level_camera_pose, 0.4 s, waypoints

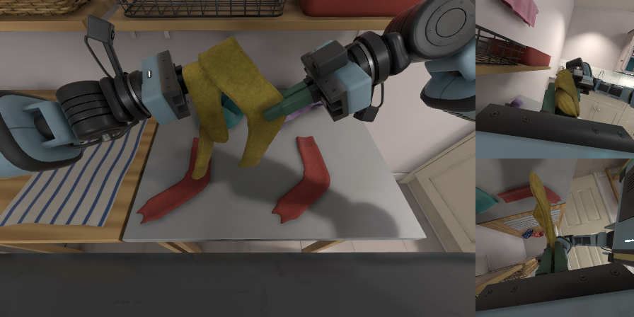R 53 203 231, -86 49 -13, 12 -5 -99, 3. L -21 152 277, 93 -18 31, 31 -3 -95, 3. Base. Head 0 56. Camera 467, 0 83 56, 100 0 0
R513551308414549487512495401003 L495538319593482531531497405003 B500500500 E500500

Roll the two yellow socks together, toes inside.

R511549300413548487512495401005 L495538319594482531531497405006 E500499
